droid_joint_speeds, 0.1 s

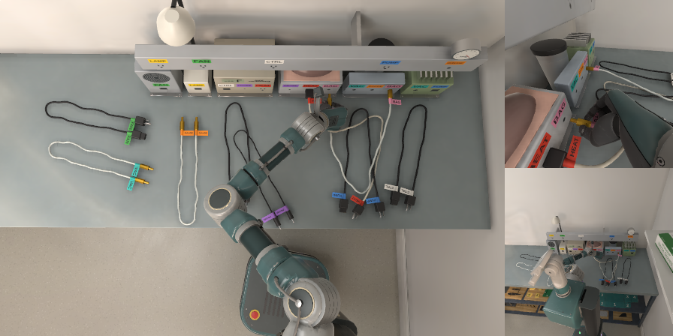R joints 54 27 114 93 -65 -41 63, 36 -737 892, 13 -57 -81, -99 -10 -9, 4, tips 18 33 124, 16 58 125, 7 45 62, -10 42 56, -22 42 51. Torso joints 759. Base. Camera 224 -318 2125, 2 -13 -99, -98 -18 0

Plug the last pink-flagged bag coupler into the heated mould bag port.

[0.00, 0.09, -0.03, -0.23, -0.21, 0.04, 0.23, 1.00, 0.000, 0.000, 0.000, 0.000, 0.000, 0.000, 0.000, 0.000, 0.000, 0.000, 0.000, 0.000, 0.000, 0.000, 0.000, 0.001, 0.000, 0.000, 0.00]
